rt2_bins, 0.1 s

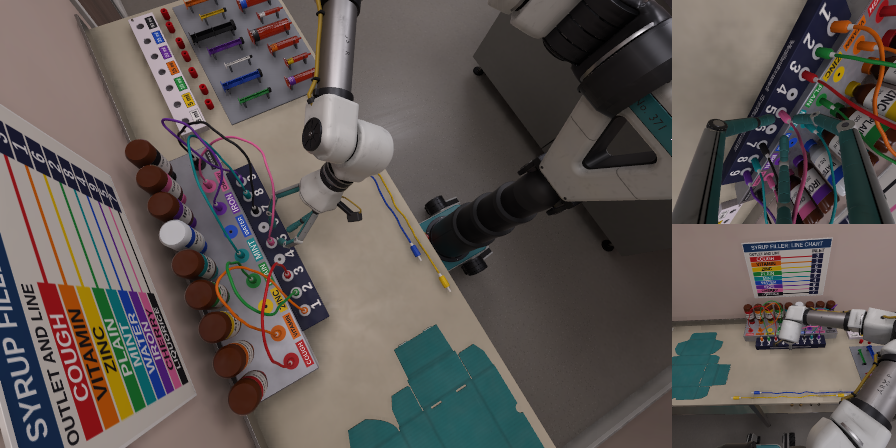R 609 -200 98, 58 0 -81, 81 0 58, 31, tips 0 -22 200, 19 11 200, -19 11 200. Base. Camera 624 -16 784, -18 -20 -96, -88 48 7

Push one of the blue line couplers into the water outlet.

0 108 123 135 129 130 123 208 128 128 128 128 128 128 128 128 128 128 128 128
